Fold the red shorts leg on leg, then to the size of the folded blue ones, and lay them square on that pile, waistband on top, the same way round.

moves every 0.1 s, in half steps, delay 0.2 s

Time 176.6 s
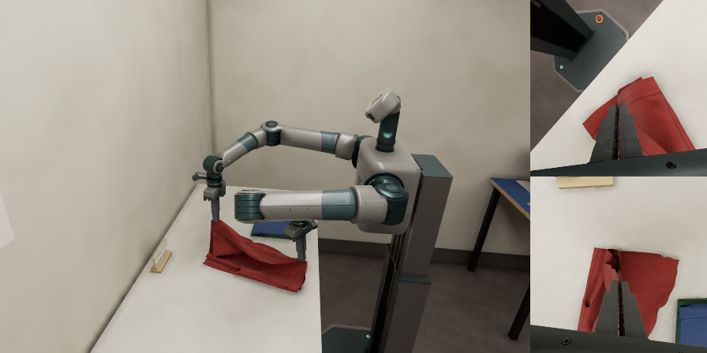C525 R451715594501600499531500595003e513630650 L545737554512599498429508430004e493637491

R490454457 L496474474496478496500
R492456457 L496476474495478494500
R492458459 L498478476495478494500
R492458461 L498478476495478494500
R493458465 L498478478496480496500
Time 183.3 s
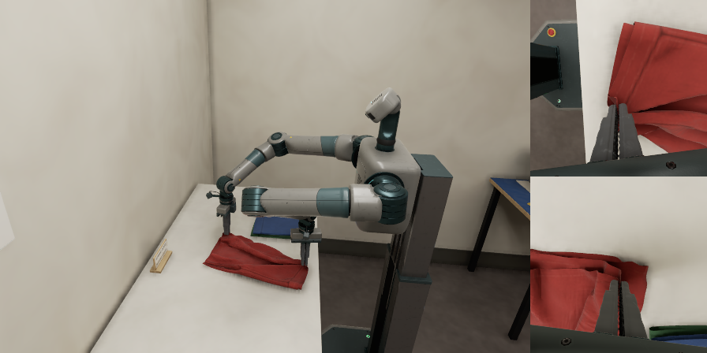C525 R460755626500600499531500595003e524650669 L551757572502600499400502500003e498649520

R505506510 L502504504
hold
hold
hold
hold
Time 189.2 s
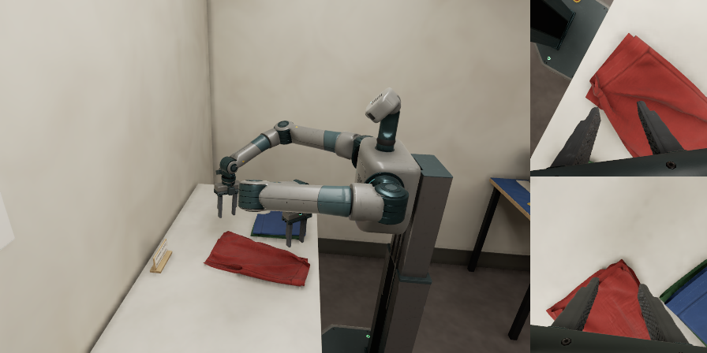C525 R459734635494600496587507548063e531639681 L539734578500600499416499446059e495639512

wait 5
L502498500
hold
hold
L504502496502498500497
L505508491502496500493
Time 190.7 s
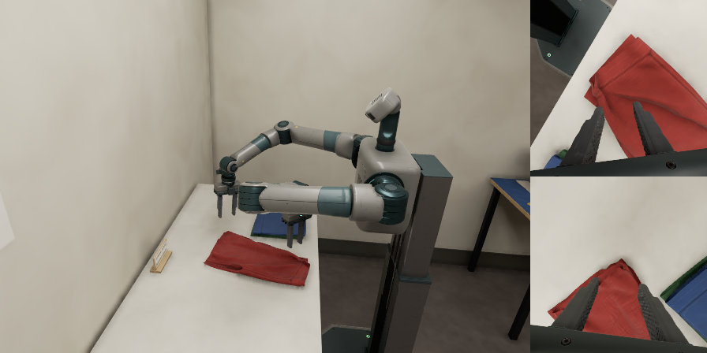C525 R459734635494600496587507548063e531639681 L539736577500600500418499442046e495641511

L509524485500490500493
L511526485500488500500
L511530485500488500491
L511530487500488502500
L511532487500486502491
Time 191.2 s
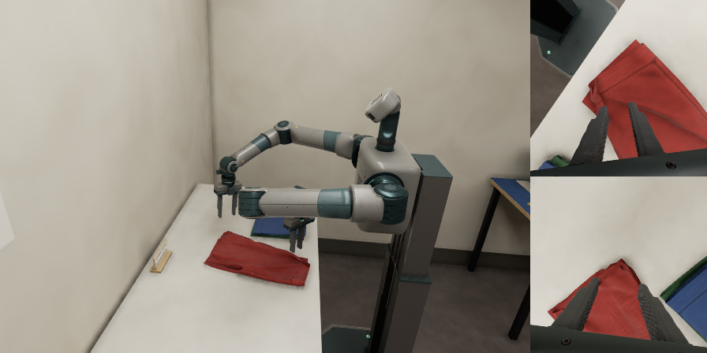C525 R459734635494600496587507548063e531639681 L541741574500600500423500436023e495646509

L511534489500486500500
L511536489500484500493
L511538491502484500500
L511540493502484500495
L512542495500488500500
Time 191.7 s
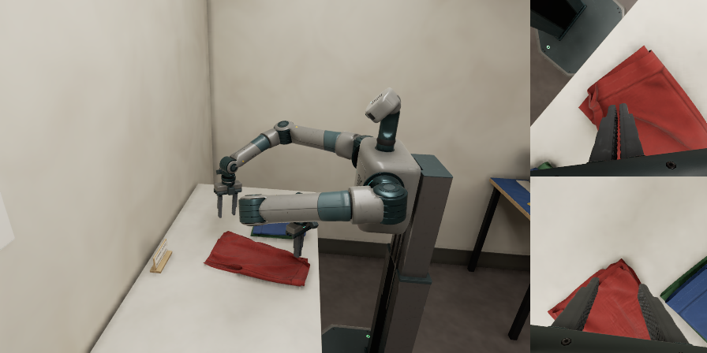C525 R459734635494600496587507548063e531639681 L543748572500600499429499429005e496653508

L512544497500490500500
L510546503
L513546507
L513534515
L520520518
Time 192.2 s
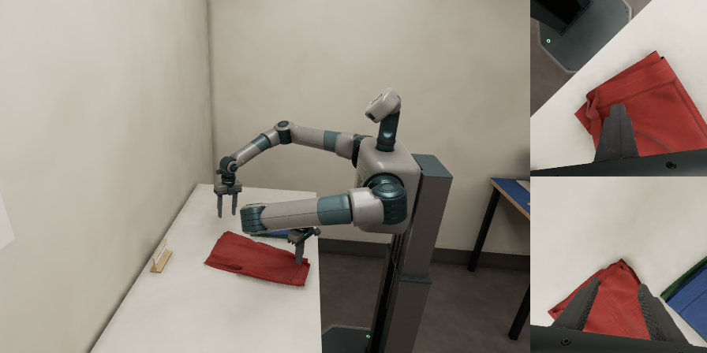C525 R459734635494600496587507548063e531639681 L544756572500600499435500424000e497660508

L525508528
L531504535
L536502541
L538502543
L538502545
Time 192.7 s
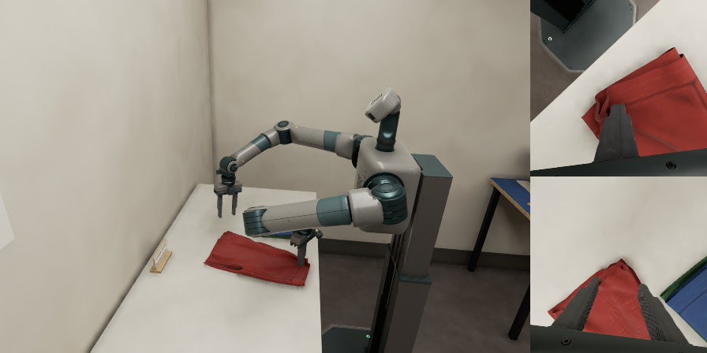C525 R459734635494600496587507548063e531639681 L549761577500600500435500424000e500666516

L538502543
L532500537
L523496528
L512480519
L507464511
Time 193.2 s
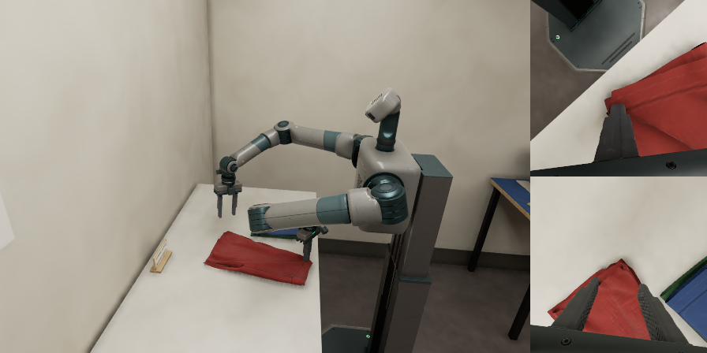C525 R459734635494600496587507548063e531639681 L555762585500600500435500424000e503669524

L503452506500498500500
L502450502500494500510
L500454498500488500509
L496458496500482498505
L491464495500478498500
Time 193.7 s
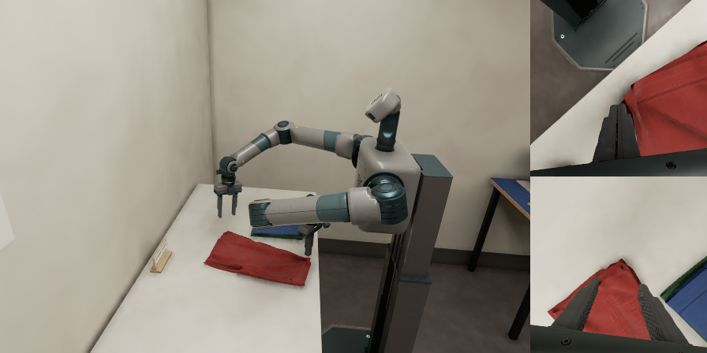C525 R459734635494600496587507548063e531639681 L557755589500600500437500423010e503664528

L487466493500476496507
L481468492500478498500
L479470490500478498505
L475474488500478498500
L475476488500480498505
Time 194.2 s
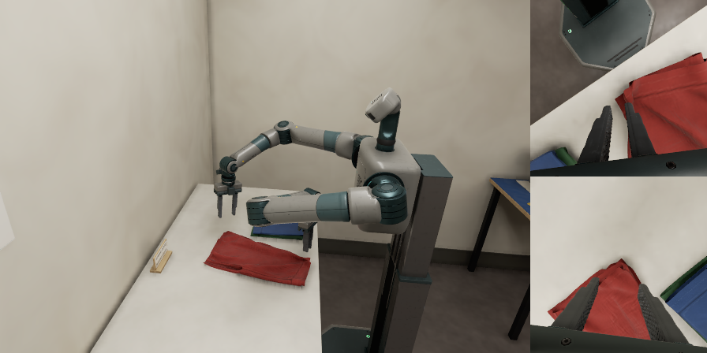C525 R459734635494600496587507548063e531639681 L555748588502600500448500415021e501662525

L473478487498480498500
L473480487498482498503
L473482489500482498500
L475484488500484498503
L475486488500486498500
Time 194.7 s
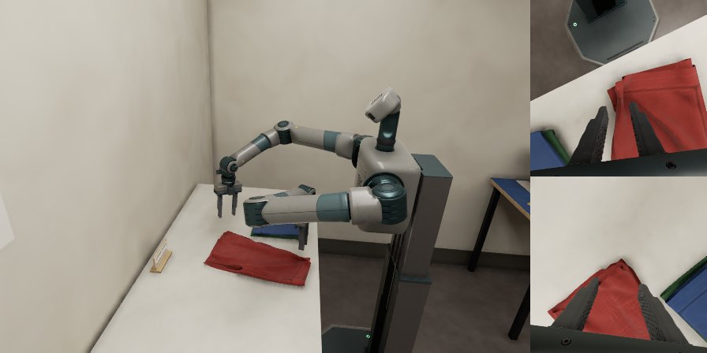C525 R459734635494600496587507548063e531639681 L548743586503600499461500408034e499659518

L477488488500488498503
L479488490500490498500
L483492490500492500500
L489494493500494500500
hold
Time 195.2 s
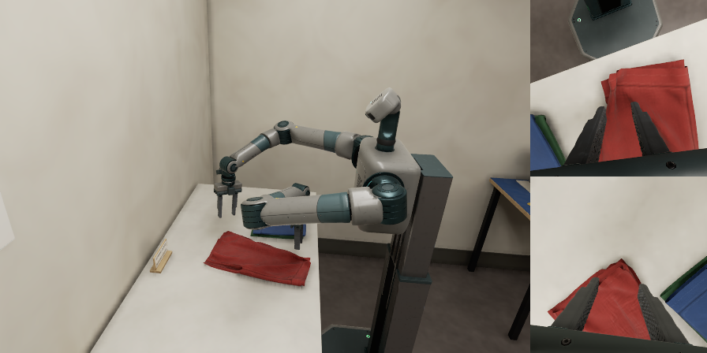C525 R459734635494600496587507548063e531639681 L543741584505600499470501405040e497657513

hold
hold
R502498498502502500500 L491496495500496500500
R502500498500504500500 L479494494500490500503
R502500496500508500500 L467492491500484500500
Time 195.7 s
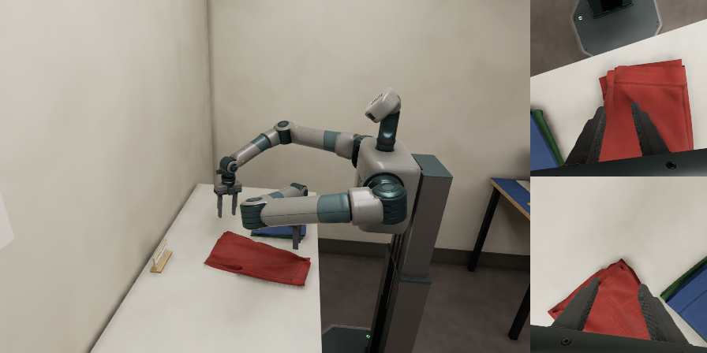C525 R459734635494600496587507548063e531639681 L542740583505600499472501404040e497657512

R502502496498510500500 L459490490500480500500
R502504496498512498500 L451488491500476500500
R502506498498512498500 L443488489500472500500
R500506498498514498500 L435488490500468502500e492484463
R500506498498516498500e493500491 L429490489500466502505
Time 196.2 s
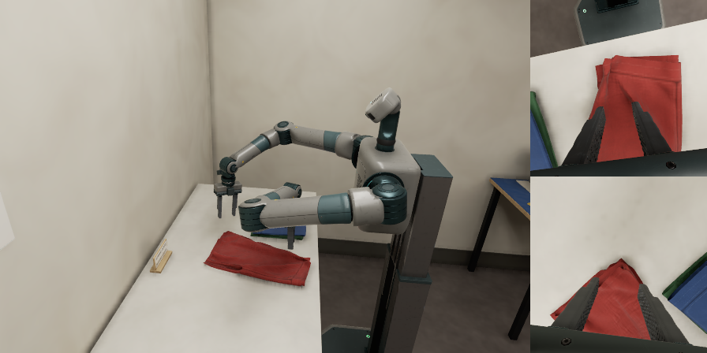C525 R459735635495600496590507543063e531639680 L534739582505600500484500401043e496655507

R500506496498518498500 L422490487500464502500
R502508496498518498500 L418490488500462500500
R502508496498518498500 L414492488500458500500
R502510496498520498500 L411494490500456500504
R500508496498520498500 L409494493500456500500
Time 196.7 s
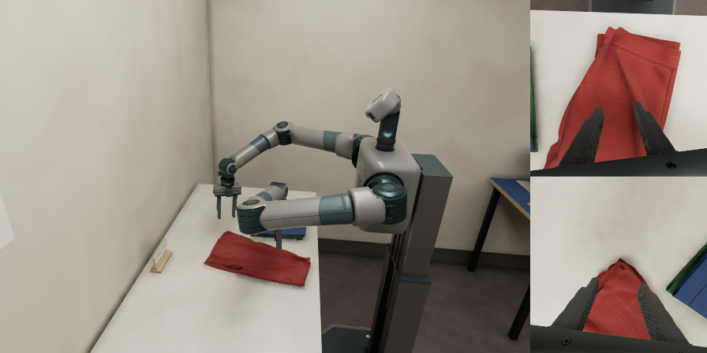C525 R459737635496600494595506532063e530639680 L519737580505600501509500400048e495653500

R500510496498522498500 L405496495500454502503
R500510496498522498500 L403496497500454502500
R500510496496522498497 L403498499500452502500
R500508496496522498500 L404498503502452500500
R500508498496522496500 L404498505502452500503
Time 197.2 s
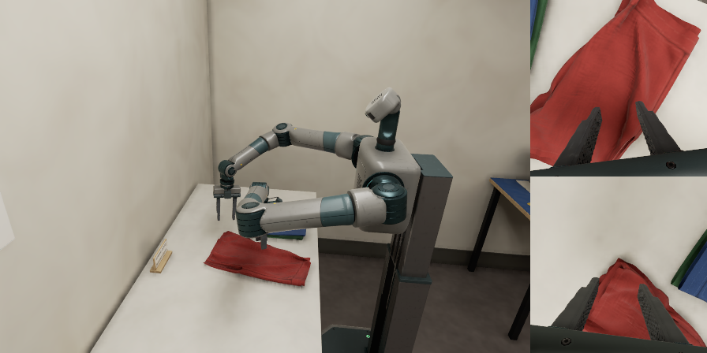C525 R458740634496600493599505516060e530641679 L498737579505600502543500410055e495652494

R500508498498522496500 L404502507504454500500
R500510496498522496500 L404506507504454500500
R500510496498520498500 L406508509504454500500
R500510496498520498500 L408510509504454500503
R500508498498520498500 L412514508504456500500
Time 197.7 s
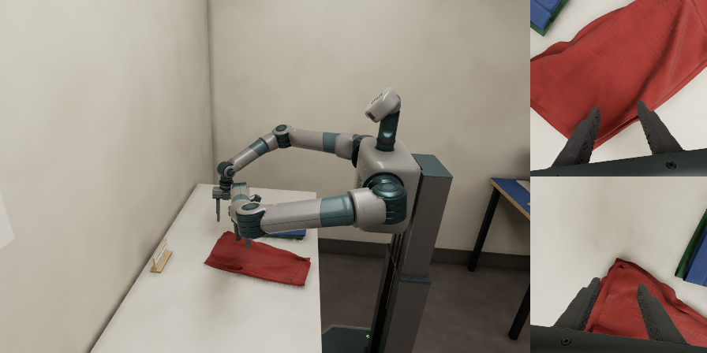C525 R458742634497600491600503500060e529643678 L478738581505600505570500429058e495654496

R500508498498520498500 L416516508504458500500
R500508496498518498500 L420518508504462500500
R500506496498518498500 L424518507504464500500
R502506496498516498500 L430518507502466500500
R502506498498516498500 L434516504502468502503
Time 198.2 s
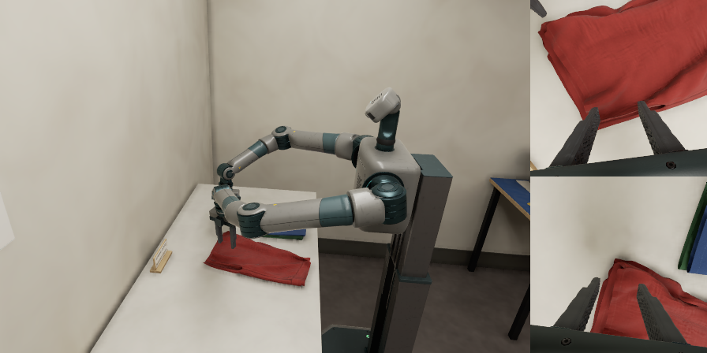C525 R457744634498599490599501488060e529645678 L462741583505600508586500449061e496656501

R502506498498514500500 L442514505502470502500
R500504498498512500500 L448514505502474502500
R502502498498510500500 L458512504502478500500
R502502498 L466510501502482500500
L478504500
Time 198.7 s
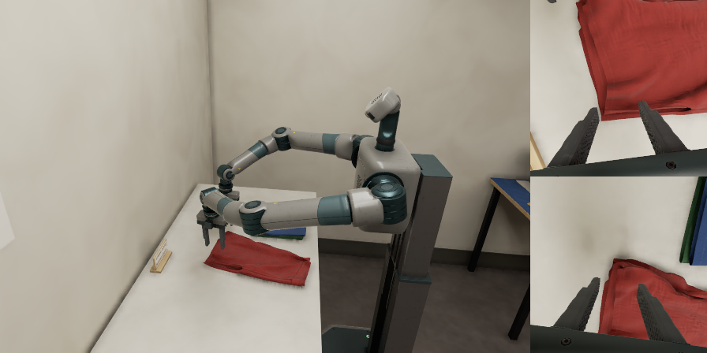C525 R457746633497599488597500477060e529646678 L448745584503599511596500470064e498659511

R502498498500502500500
hold
L502498498
hold
R502498498
hold
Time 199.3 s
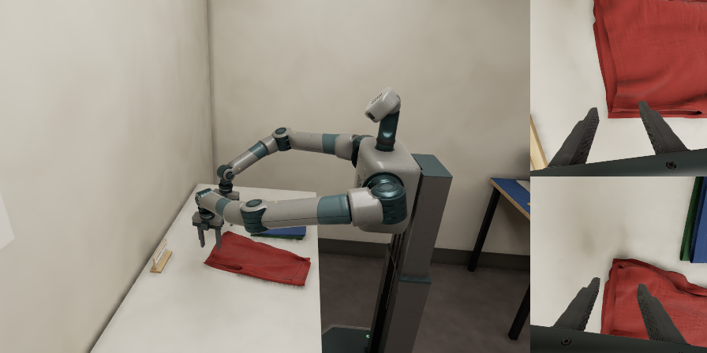C525 R457746633497599488597500475060e529646678 L445746585503599511597500475064e498660513

hold
L506496497
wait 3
L502498498
R502508498e493514493 L502508498e503512510
R502524498e493530493 L502524498e501528510
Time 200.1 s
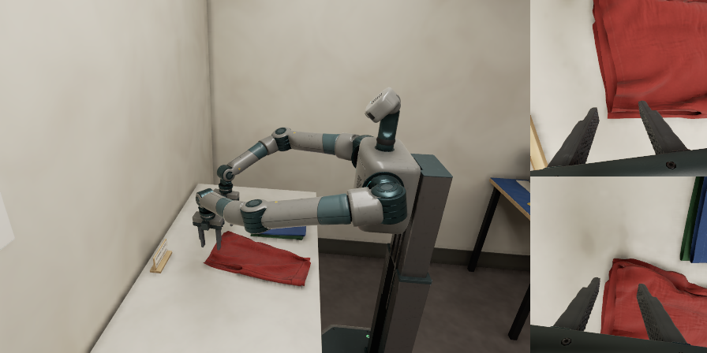C525 R457746633497599488597500476060e529646678 L446746585503599511597500475064e498660513

R502544498e495550492 L504544498e501548508
R502554498e495562492 L502554498e503560508
R502556498e495564492 L502556498e503562508
R502546498e495556494 L504546498e503554508
R504528498 L504530498
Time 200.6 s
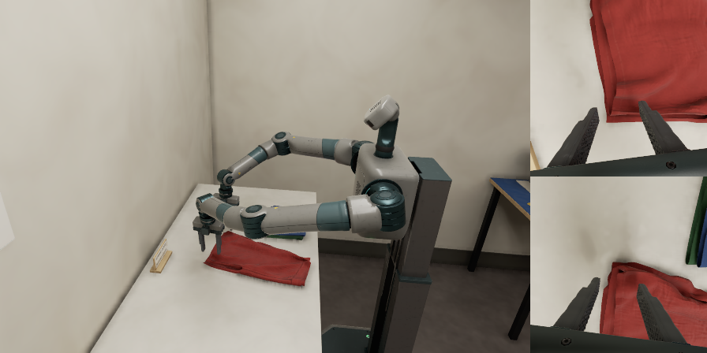C525 R457753633497599488597500476060e529652677 L446753585503599511597500475064e498665513

hold
hold
hold
hold
hold
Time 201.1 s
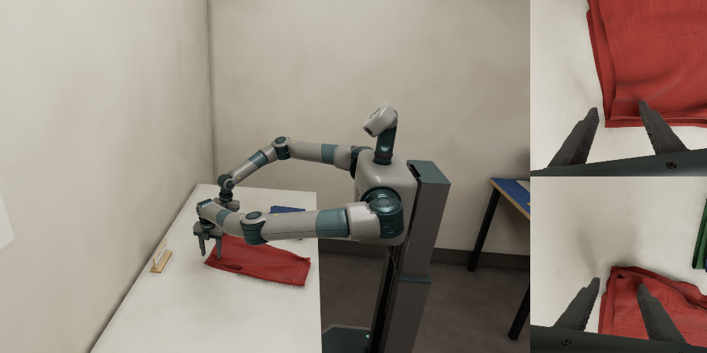C525 R457758633497599488597500476060e529658678 L446758585503599511597500475064e498672513

R498502498500502496497 L498500500500500498497
R496504496499504494500 L496502502498502496500
R494508497501504490500 L490506505497504494496
R496512496501504490500 L490510505495506492495
R498514498501504490500 L494514503495504492500
R500516498 L500516500497504494500
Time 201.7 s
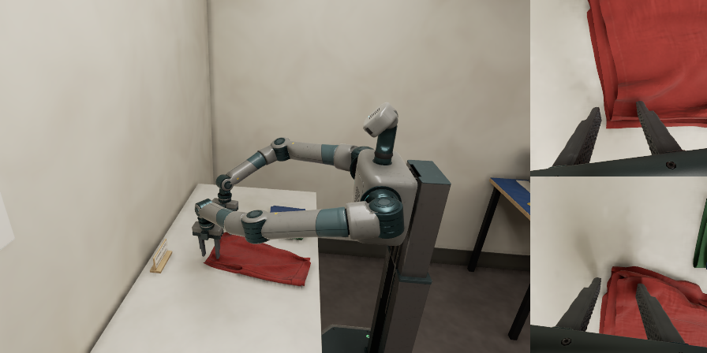C525 R456760633501599488596496474057e527660674 L444759586505599510596497474056e500673521

R502518498502502498497 L504518498498502496500
R502518498 L506520495
R504518498 L506518495
R502514498500500500500 L506514495
R502508498 L506508495
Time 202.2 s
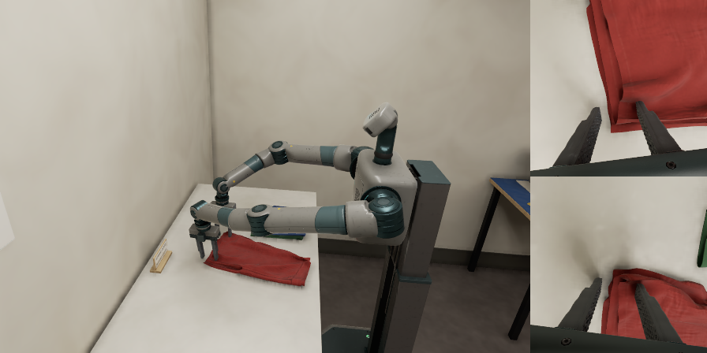C525 R455763633504599488596493472054e526663671 L443763586510599508596493472056e504675532

hold
hold
hold
hold
hold
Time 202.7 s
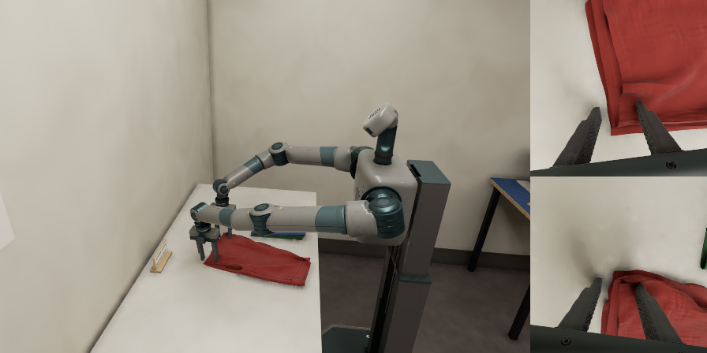C525 R455765633504599488596493472054e525664671 L443765586510599508596493472056e505676534

L507498493
L509498493
hold
hold
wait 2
R502502498 L506500495
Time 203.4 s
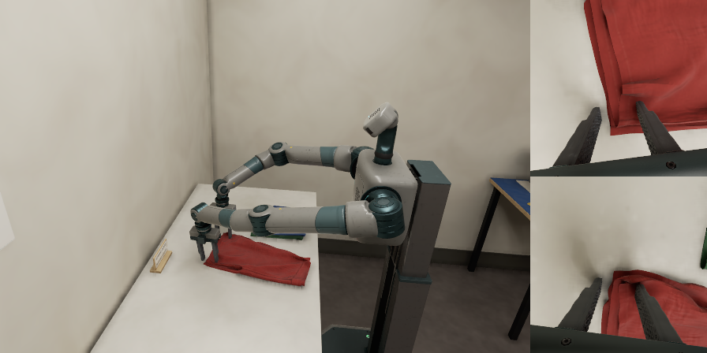C525 R455765633504599488596493472053e525664671 L444765586510599508596493472056e504676532

R502504498
R502506498 L506502495
R502508498 L506504495
hold
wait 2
R502506498500500500497 L506504495500500500494
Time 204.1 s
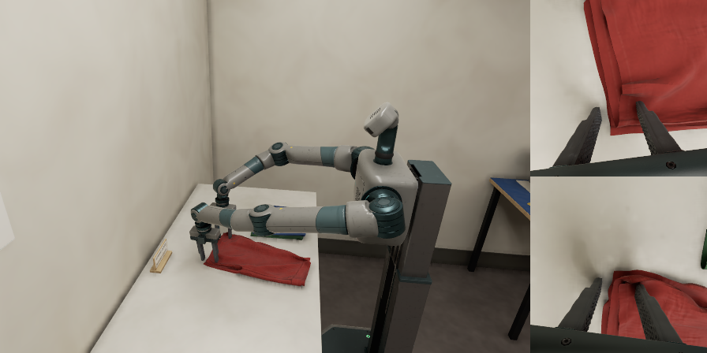C525 R455765633504599488596493472053e525664671 L444765586509599508596493472056e505676533

R502504498500500500491 L506502495500500500488
hold
R504504498500500500493 L506502497502500500492
hold
R502504500500500500500
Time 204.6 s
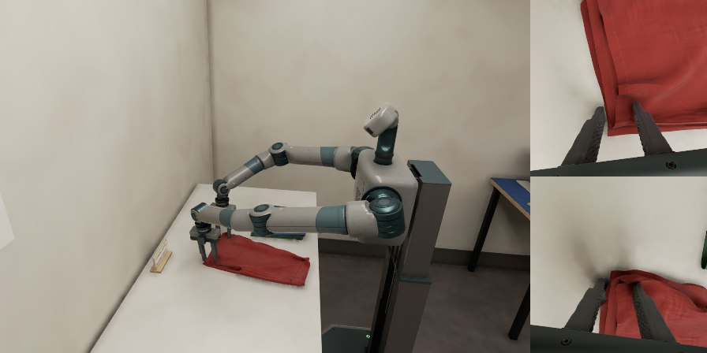C525 R455765633504599488596493472038e525664671 L444765586510599508596493472037e505676533

hold
R502504498500500500492 L504502498500500502494
hold
hold
hold
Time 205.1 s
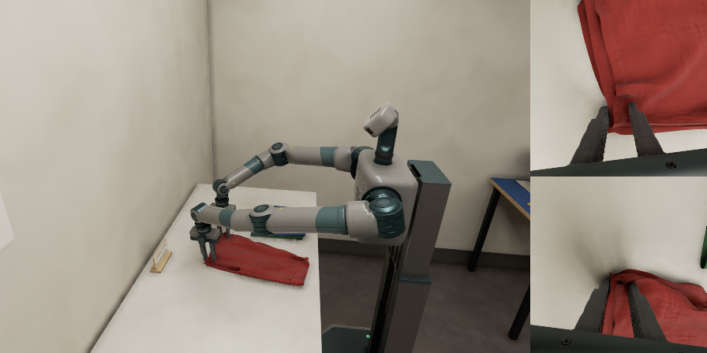C525 R456765633505599488596492472031e525664670 L444765586510599508596493472032e505676532

hold
R502504500500500502494 L504502496502500502493
hold
hold
L504502496500500500500
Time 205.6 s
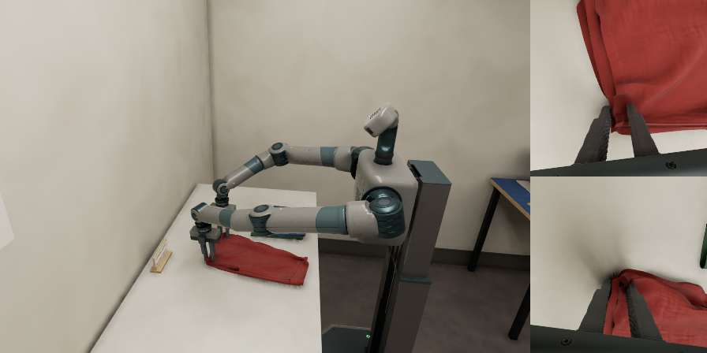C525 R456765633504599488596492472026e525664671 L444765586509599508596493472026e504676531

hold
hold
hold
hold
R502506498500500500493 L504502498500500502493
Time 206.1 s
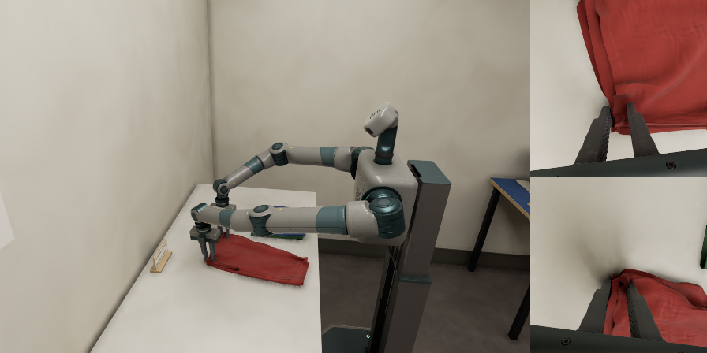C525 R456765633504599488596492472026e525664671 L444765586510599508596493472026e504676532

hold
hold
hold
hold
R502506500500500502493 L504502496502500500493
hold
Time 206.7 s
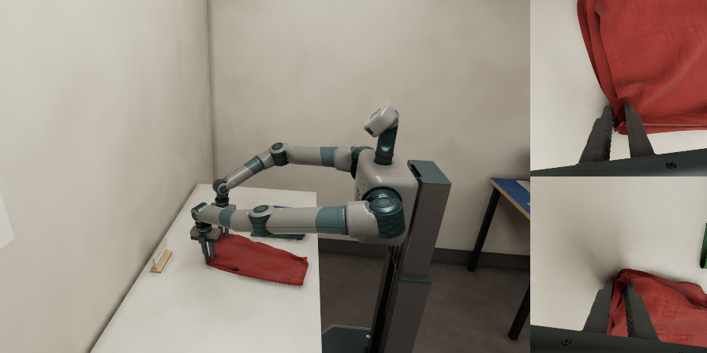C525 R456765633505599488596492472020e525664671 L444765586509599508596493472019e504676531

R500506500 L504504496
hold
R502506500502500500493 L504504496500500500493
R502506500500500500493 L504504496500500500493
R502506500500498500494
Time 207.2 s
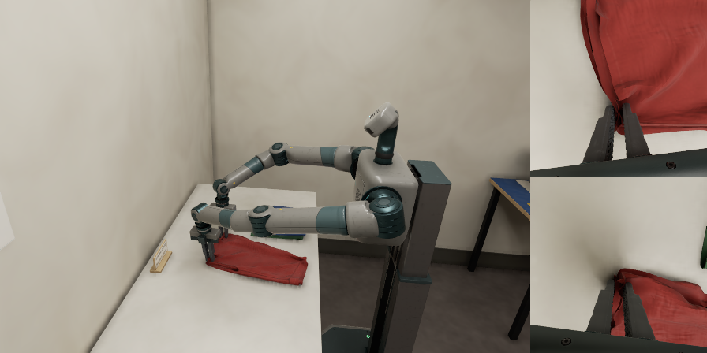C525 R455765633504599488596493472011e525664671 L444765586510599509596493472008e504676531

R502506500500498500494 L504504496
R504506500500500500495
R504506498502500500495
R504506500502500500495
hold
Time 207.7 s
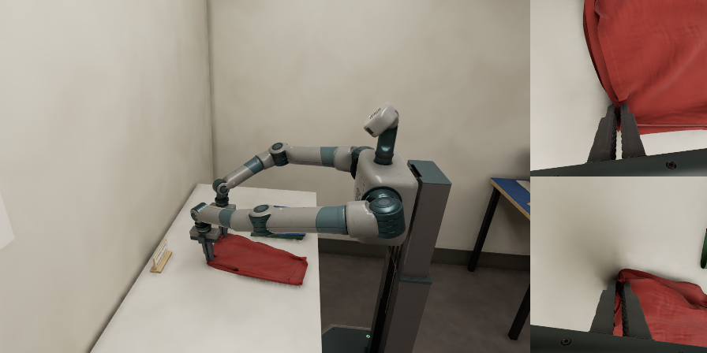C525 R455765633504599488596492472010e525664671 L444765586510599509596493472007e504676532

R504506500500500500500
hold
hold
hold
hold
hold
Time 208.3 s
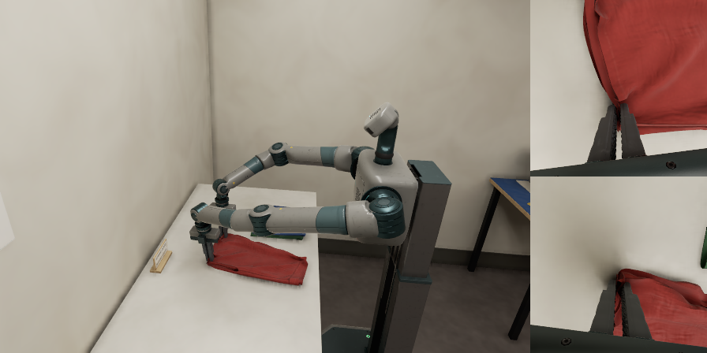C525 R455765633504599488596492472010e525664671 L444765586510599509596493472007e504676532

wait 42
R506502497 L506498495500498502500
R508496497500498502500 L508492495500498504500
R510488497500496504500 L509484493500496504500
R514480497 L513476493500496504500
R516472497502496504500 L517468492501496506500
R520466496503496506500 L522464494501496506500
R522464494 L525464492
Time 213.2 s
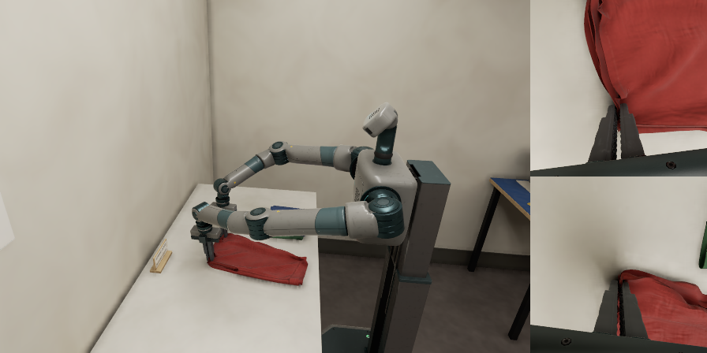C525 R456763633503599488596494473005e527662674 L445763586508599509596495473006e500674522

R526462494500498504500 L527464491502498504500
R527462493500498504490 L529462491
R531462493 L533462491502500504500
R535462493500500504500 L537462490
R537462490500500504500 L539464488500500504500
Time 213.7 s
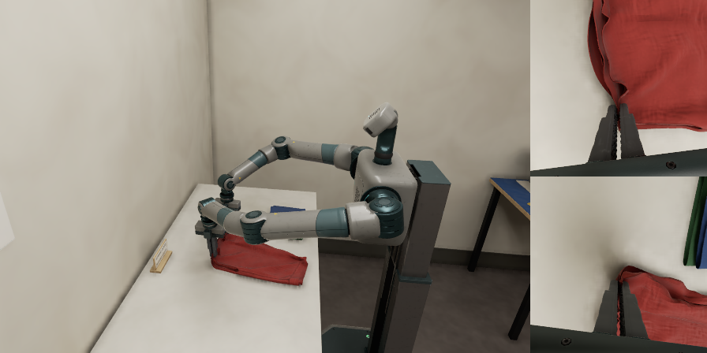C525 R461756632500599489597498475004e530656679 L449756585504599509597499475006e497670510

R539466490500500504500 L539464488500500504500
R537466490501500506500 L539468490501500506500
R535468491 L537470490
R535470491503500506500 L537470490503500506500
R533472491e513478515 L535472489
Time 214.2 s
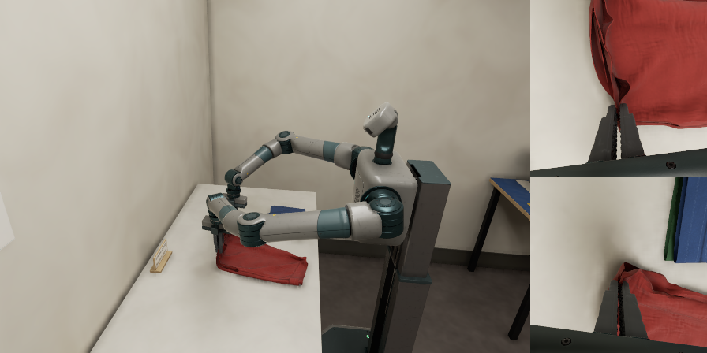C525 R467750631497599490597501475004e534652684 L456749583501600510597502475006e495666502

R533476491503500506500e513476515 L535474491502500504500
R531478491e511482513 L531478491500500504500
R529480491500500504500 L529482493500500504500
R524484494 L526484494500500504500
R520488494500500502500 L520486494
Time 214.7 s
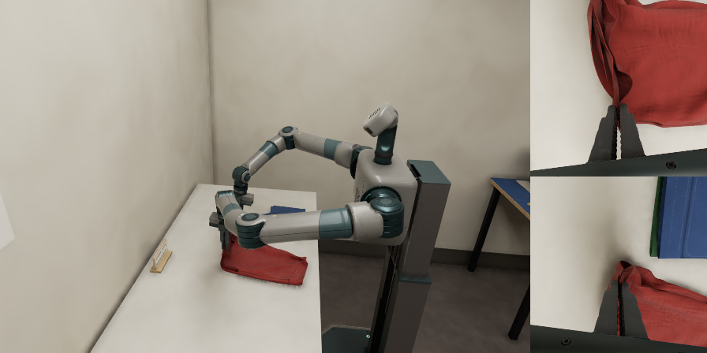C525 R473745629493599491597505475004e538648688 L463744582497599511597505475006e494663495

L514490495
R508494497
hold
hold
hold
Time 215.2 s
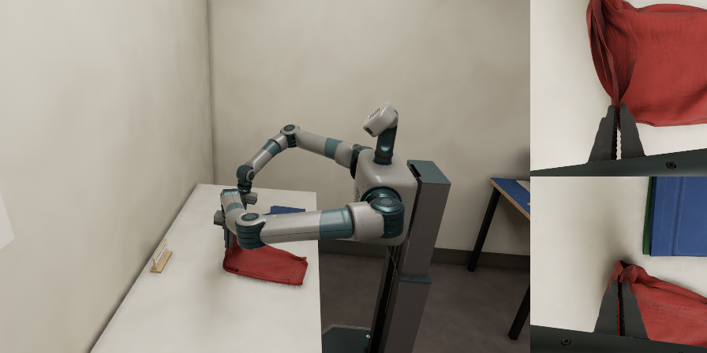C525 R477743628492599491597506475004e540646690 L466742581495599511597507475006e494661493

hold
L502498498
L500498500
L498498500
hold
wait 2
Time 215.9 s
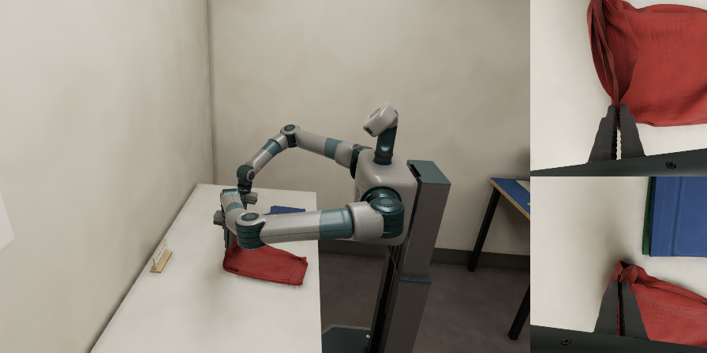C525 R477743629492599491597506475004e540646690 L466742581496599511597507475006e494661493

hold
B498500500
B488501500
R504496498502500502500 B473503500
B457504500
B448505500
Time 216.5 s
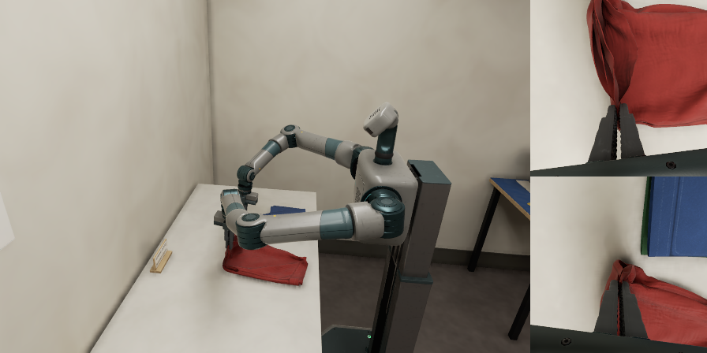C525 R480744628492599491597505475004e545646690 L469743581496599511597506475006e499661492

R510492497500500502500 B446505500
B453505500
L494506501 B466503500
B484502500
hold
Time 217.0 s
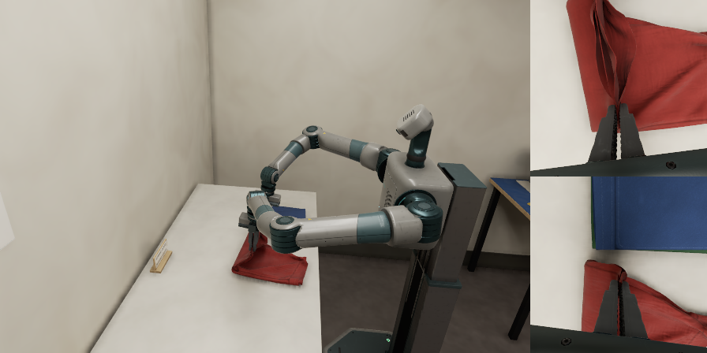C525 R507742622490599491597507475004e569646684 L496741575495599511597508475006e523662487

hold
hold
hold
hold
hold
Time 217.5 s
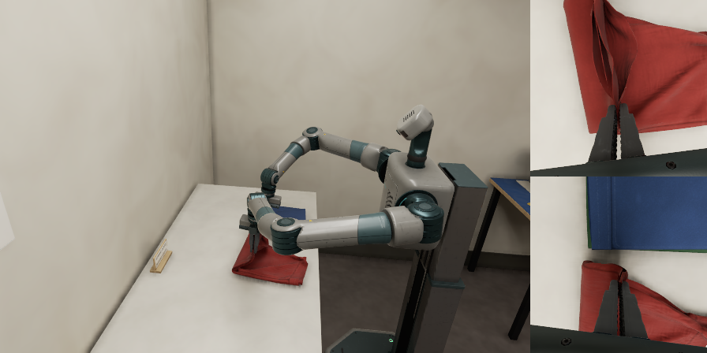C525 R506743622491599491597506475004e569646684 L494743575496599511597507475006e523661487

hold
hold
hold
hold
hold
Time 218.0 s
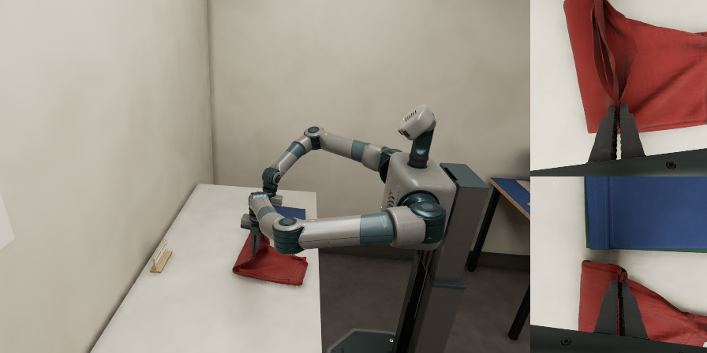C525 R506743622491599491597506475004e570646684 L495742575496599511597507475006e524661487

R508498497500500504500 L508498495500500502500
R512502495501500506500 L512502495501500506500
R518506494503500508500 L517504492503500510500
R522506494503500512500 L523506492503500512500
R526508494503500514500 L527508489503500514500
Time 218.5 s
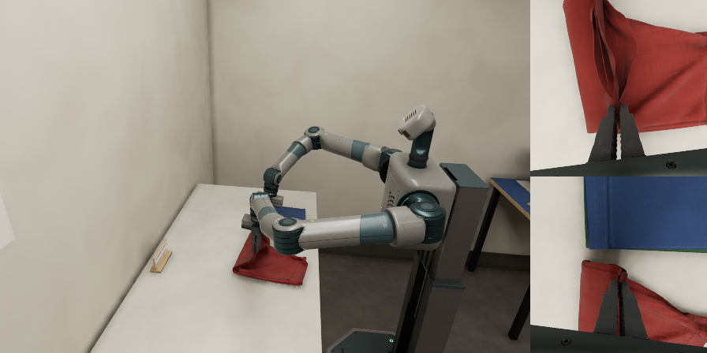C525 R507744622489599491596509475004e571647685 L496743575493599511596510475006e524661486

R529510493503500516500 L531510487503500514500
R531512493504500518500 L533512489504500518500
R533514493504500520500 L535514489506500518500
R535516491504500522500 L537516488506500520500
R537518490504500522500 L537518486504500520500
